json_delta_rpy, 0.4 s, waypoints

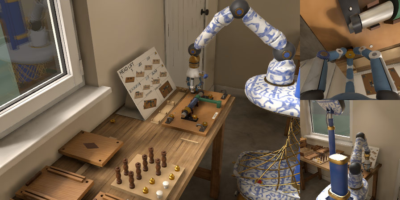R 518 122 41, 0 1 -100, 78 63 1, 20, tips 0 -18 146, 16 8 146, -15 8 146. Base. Camera -78 1719 893, 43 -77 -47, -88 -47 -5

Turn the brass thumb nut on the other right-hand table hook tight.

{"arm": {"position": {"x": 0.1, "y": 0.5, "z": 1.4}, "rotation": {"roll": 0.0, "pitch": 0.4, "yaw": -40.3}, "grip": 0.15, "thumb": {"thumb_x": 0.0, "thumb_y": -1.1, "thumb_z": -0.2}, "index": {"index_x": 0.9, "index_y": 0.5, "index_z": 0.1}, "middle": {"middle_x": -1.0, "middle_y": 0.8, "middle_z": 0.1}}}
